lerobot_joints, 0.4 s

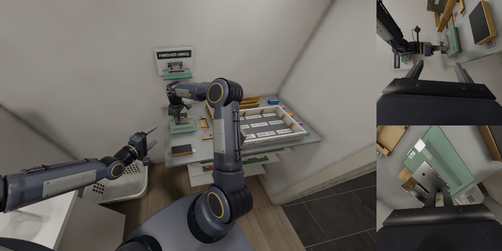R joints 7 43 9 72 152 -68 157, 575 -258 77, 0 0 -100, -55 83 0, 17. L joints 6 34 32 127 -30 -29 72, 447 -76 173, 52 -81 -28, -15 24 -96, 80. Torso joints 542. Base. Head -29 48. Camera 42 -39 655, 58 -33 -74, -49 -87 0
{"right_j1.pos": 6.8, "right_j2.pos": 42.7, "right_j3.pos": 8.7, "right_j4.pos": 71.8, "right_j5.pos": 152.0, "right_j6.pos": -68.1, "right_j7.pos": 157.1, "right_grip.pos": 15, "left_j1.pos": 5.9, "left_j2.pos": 33.7, "left_j3.pos": 32.5, "left_j4.pos": 127.4, "left_j5.pos": -29.8, "left_j6.pos": -28.7, "left_j7.pos": 72.0, "left_grip.pos": 72, "t1.pos": 542.3, "forward.pos": 0.0, "left.pos": 0.0, "turn_left.pos": 0.0, "pan.pos": -29.2, "tilt.pos": 47.8}

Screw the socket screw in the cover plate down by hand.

{"right_j1.pos": 13.0, "right_j2.pos": 43.7, "right_j3.pos": 19.7, "right_j4.pos": 72.0, "right_j5.pos": 144.1, "right_j6.pos": -70.4, "right_j7.pos": 107.3, "right_grip.pos": 15, "left_j1.pos": 5.9, "left_j2.pos": 33.7, "left_j3.pos": 32.5, "left_j4.pos": 127.4, "left_j5.pos": -29.8, "left_j6.pos": -28.7, "left_j7.pos": 72.0, "left_grip.pos": 72, "t1.pos": 542.3, "forward.pos": 0.0, "left.pos": 0.1, "turn_left.pos": 0.0, "pan.pos": -29.2, "tilt.pos": 47.8}
